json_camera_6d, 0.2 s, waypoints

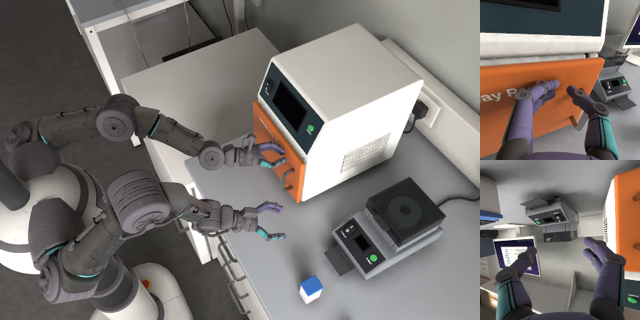R 89 141 951, 94 12 32, -8 -82 57, 54, tips 0 -33 96, 8 32 97, -8 32 97. L 101 -12 1016, 98 -1 17, 11 81 -58, 11, tips 0 13 96, 8 -7 95, -8 -10 96. Camera 988, -5 -57 -82
{"right": {"position": [0.089, 0.141, 0.951], "rotation": [-0.331, 0.561, 0.758, -0.084, -0.818, 0.569], "gripper": 0.054, "thumb": [0.000, -0.033, 0.096], "index": [0.008, 0.032, 0.097], "middle": [-0.008, 0.032, 0.097]}, "left": {"position": [0.101, -0.012, 1.016], "rotation": [0.136, -0.590, -0.796, 0.107, 0.807, -0.581], "gripper": 0.011, "thumb": [0.000, 0.013, 0.096], "index": [0.008, -0.007, 0.095], "middle": [-0.008, -0.010, 0.096]}}

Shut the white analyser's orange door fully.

{"right": {"position": [0.092, 0.141, 0.952], "rotation": [-0.334, 0.562, 0.757, -0.084, -0.818, 0.570], "gripper": 0.054, "thumb": [0.000, -0.034, 0.096], "index": [0.008, 0.032, 0.097], "middle": [-0.008, 0.032, 0.097]}, "left": {"position": [0.096, -0.016, 1.017], "rotation": [0.138, -0.590, -0.795, 0.106, 0.807, -0.581], "gripper": 0.039, "thumb": [0.000, 0.018, 0.096], "index": [0.008, -0.041, 0.098], "middle": [-0.008, -0.030, 0.098]}}
